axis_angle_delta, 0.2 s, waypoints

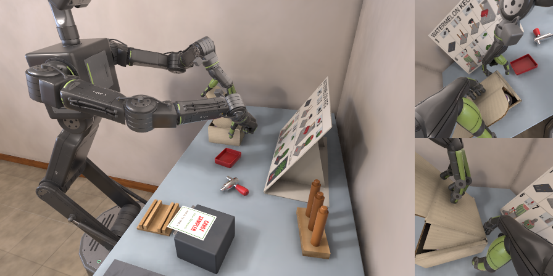R 633 -20 63, -26 28 -93, 75 67 -1, 61, tips 15 9 124, 23 86 125, 6 85 125, -10 40 66, -21 39 59. L 551 71 165, -21 6 -98, -94 25 22, 96, tips 14 27 117, 21 -89 125, 4 -89 125, -12 -83 119, -23 -65 103. Base. Camera 615 -916 571, -11 85 -51, 99 9 -5

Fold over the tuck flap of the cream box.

right position: 0.0 0.1 0.0; rotation: 0.35 0.63 0.69 0.2; gripper: 6.0; thumb: 0.0 -0.1 0.0; index: 0.2 -0.2 0.1; ring: 0.0 0.0 0.0; little: 0.1 0.0 -0.1
left position: 0.8 -0.1 -1.3; rotation: -0.25 -0.97 -0.01 12.7; thumb: -0.6 0.3 -0.3; index: -0.1 0.0 0.0; middle: 0.0 0.1 0.0; ring: 0.0 -0.7 0.2; little: 0.0 -0.5 0.3
base: 0.0 0.0 0.0
